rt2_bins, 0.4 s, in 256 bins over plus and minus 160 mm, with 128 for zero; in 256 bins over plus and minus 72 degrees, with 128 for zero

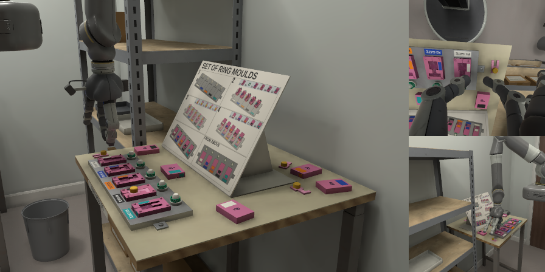R 327 196 79, 0 3 -100, -1 100 3, 27, tips 0 -26 175, 30 124 157, 0 24 178, -30 123 159. Base. Camera 95 -827 376, 45 85 -28, 89 -46 0

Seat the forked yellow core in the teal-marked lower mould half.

0 126 174 110 128 128 129 210 128 128 128 128 128 128 128 128 128 128 128 128 128 128 128
